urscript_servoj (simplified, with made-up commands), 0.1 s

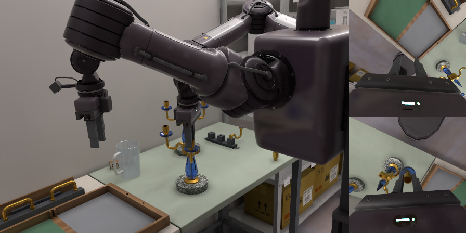R joints 112 3 -109 97 -71 18 156, 418 44 212, 2 -2 -100, -47 88 -3, 22. L joints 150 59 -143 108 -84 27 -15, 436 359 312, 0 -1 -100, 61 -79 0, 35. Torso joints 713. Base. Camera -337 789 638, 71 -64 -30, -68 -73 -6
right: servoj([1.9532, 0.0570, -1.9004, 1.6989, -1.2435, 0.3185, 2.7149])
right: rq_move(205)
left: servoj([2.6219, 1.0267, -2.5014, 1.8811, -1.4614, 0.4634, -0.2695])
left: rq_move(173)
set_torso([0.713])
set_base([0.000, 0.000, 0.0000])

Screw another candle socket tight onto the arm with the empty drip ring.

right: servoj([1.9523, 0.0569, -1.9020, 1.6985, -1.2438, 0.3183, 2.7122])
right: rq_move(170)
left: servoj([2.6212, 1.0258, -2.5011, 1.8808, -1.4610, 0.4637, -0.2691])
set_base([0.000, 0.000, 0.0003])
